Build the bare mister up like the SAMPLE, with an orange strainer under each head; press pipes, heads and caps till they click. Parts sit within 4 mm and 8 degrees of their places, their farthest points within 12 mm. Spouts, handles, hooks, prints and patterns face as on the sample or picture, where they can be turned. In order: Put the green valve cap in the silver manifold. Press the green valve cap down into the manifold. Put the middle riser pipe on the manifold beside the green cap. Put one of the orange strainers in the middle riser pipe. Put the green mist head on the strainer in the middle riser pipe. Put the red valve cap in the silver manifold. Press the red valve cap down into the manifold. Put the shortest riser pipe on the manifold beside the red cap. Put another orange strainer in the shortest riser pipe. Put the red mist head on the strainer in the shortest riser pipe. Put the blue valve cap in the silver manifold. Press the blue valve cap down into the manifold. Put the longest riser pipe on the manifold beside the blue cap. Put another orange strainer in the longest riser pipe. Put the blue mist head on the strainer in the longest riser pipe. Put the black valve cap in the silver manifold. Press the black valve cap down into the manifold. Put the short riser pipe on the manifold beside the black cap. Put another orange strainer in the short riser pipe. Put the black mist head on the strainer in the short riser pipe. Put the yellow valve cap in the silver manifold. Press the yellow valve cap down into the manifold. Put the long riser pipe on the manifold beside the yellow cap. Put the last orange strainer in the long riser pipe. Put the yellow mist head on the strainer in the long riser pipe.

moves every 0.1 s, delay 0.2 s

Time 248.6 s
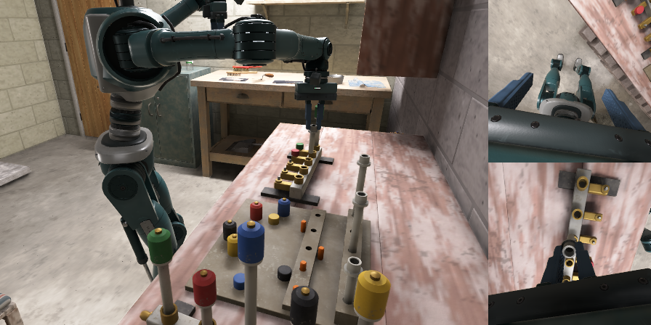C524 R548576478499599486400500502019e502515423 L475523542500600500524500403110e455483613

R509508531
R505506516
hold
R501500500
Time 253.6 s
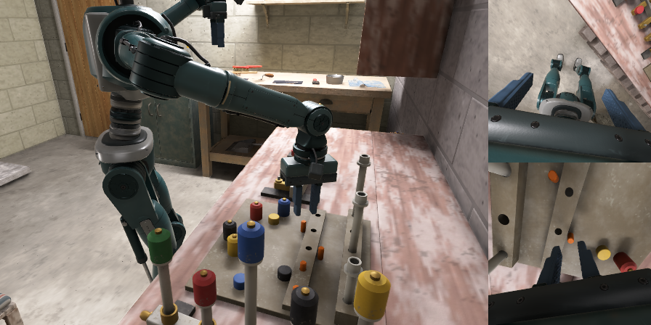C524 R531603404500600501401500483027e463522385 L475523542500600500524500403110e455482613

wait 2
R501507501
R500514501499500501500
R500516501
R500513500
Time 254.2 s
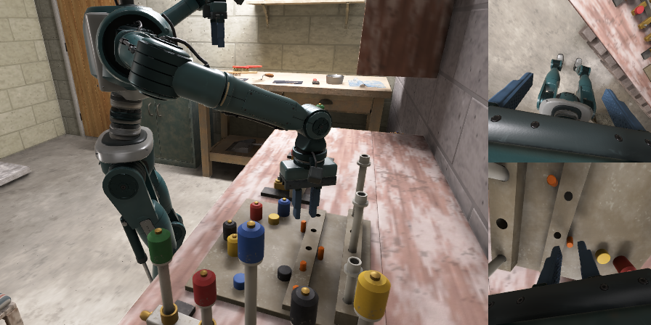C524 R530605404500600501401501483027e463522385 L475523542500600500524500403110e455482613

R500507500
hold
R500500500
R500500500500500500482
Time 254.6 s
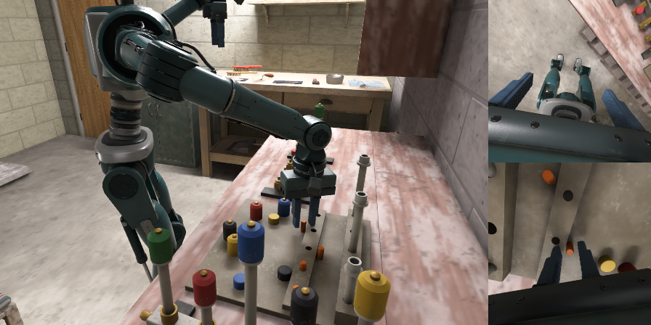C524 R530610404499600500401499483027e465524386 L475523542500600500524500403110e455482613

hold
hold
hold
R501494503
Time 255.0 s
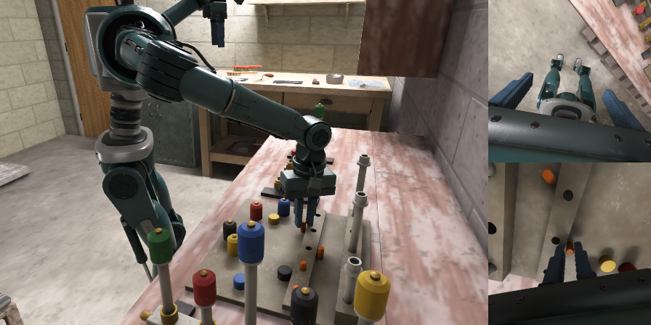C524 R531610404499600500401499483012e465524386 L475523542500600500524500403110e455482613

R502484507
R505476519
R508474533e510495504
R512476544501500500500e518494508
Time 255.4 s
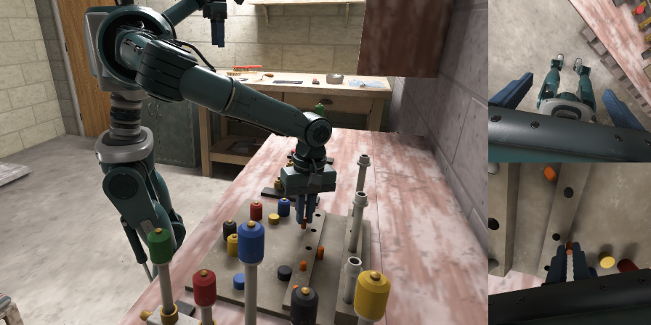C524 R531607405499600500401499483011e465523386 L475523542500600500524500403110e455482613

R513479549
R512482550
R512483550
R513483551
